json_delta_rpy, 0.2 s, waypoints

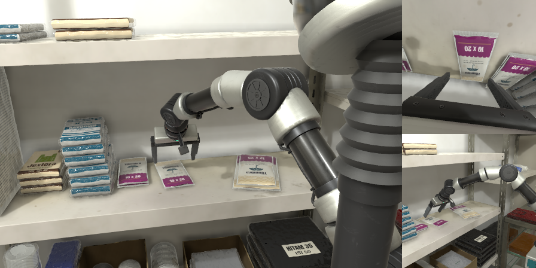R 731 256 1161, 64 0 -77, 0 100 0, 116. Camera -356 350 1602, 94 -16 -31, -18 -98 -2

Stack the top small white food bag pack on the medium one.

{"arm": {"position": {"x": -0.4, "y": 1.9, "z": 1.5}, "rotation": {"roll": 0.1, "pitch": -0.1, "yaw": -0.2}}}
